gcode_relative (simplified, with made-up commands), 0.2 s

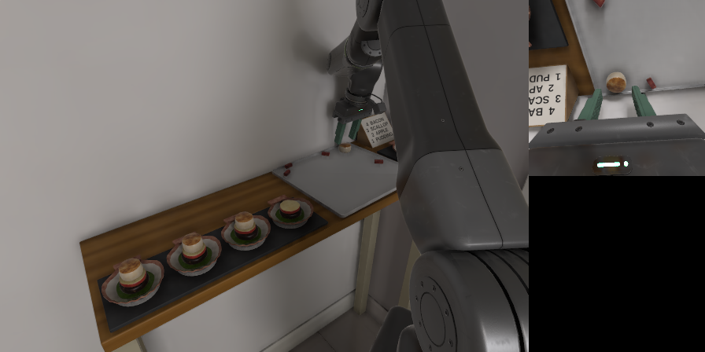R 470 -595 49, 22 -8 -97, 35 94 0, 49. Base. Camera 104 265 443, 54 -68 -49, -80 -60 -6

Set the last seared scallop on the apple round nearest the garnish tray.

G91 G1 X0.3 Y-0.5 Z-14.8
